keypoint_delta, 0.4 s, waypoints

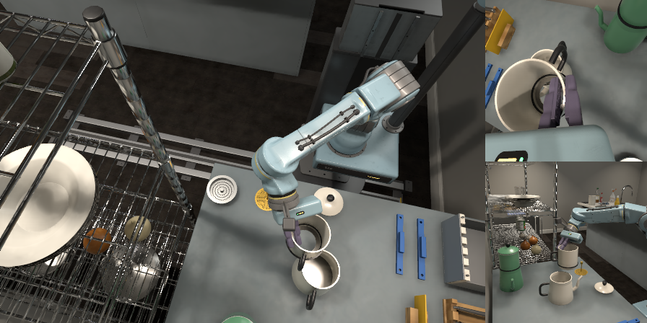R 116 713 159, 23 63 -74, -96 2 -28, 7. Camera 918, 0 89 45, 100 0 0

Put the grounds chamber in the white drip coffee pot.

R535503444494499499508499503
